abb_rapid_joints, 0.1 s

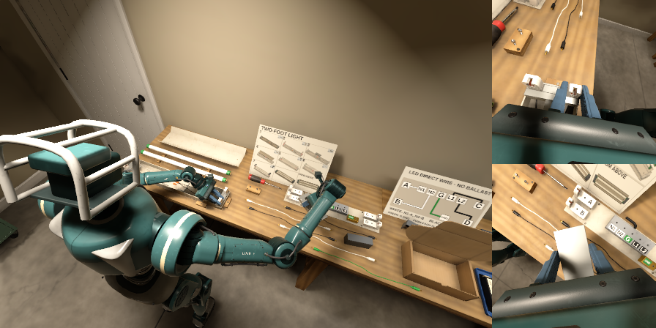R joints 42 60 -11 61 -110 100 -64, 484 -560 179, 22 25 -94, 74 -67 -1, 55. L joints 42 14 -67 92 -114 54 -30, 397 -138 66, 0 -74 -67, -100 0 1, 25. Torso joints 488. Base. Camera -116 -474 1050, 61 23 -76, 37 -93 1
T_ROB_R: MoveAbsJ [42.5,59.7,-10.5,60.7,-109.6,99.7,-64.5], vmax, fine, tool0;
T_ROB_R: g_MoveTo 55.5;
T_ROB_L: MoveAbsJ [42.3,13.6,-67.2,92.0,-113.6,54.2,-30.2], vmax, fine, tool0;
T_ROB_L: g_MoveTo 24.6;
Set_torso [487.7];
Set_base [0.0,0.0,0.0];

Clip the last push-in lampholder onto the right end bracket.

T_ROB_R: MoveAbsJ [42.4,59.7,-10.5,60.9,-109.6,99.7,-64.4], vmax, fine, tool0;
T_ROB_R: g_MoveTo 45.5;
T_ROB_L: MoveAbsJ [42.3,13.8,-67.1,92.3,-113.6,54.3,-30.1], vmax, fine, tool0;
T_ROB_L: g_MoveTo 36.6;
Set_base [0.0,-0.1,0.0];
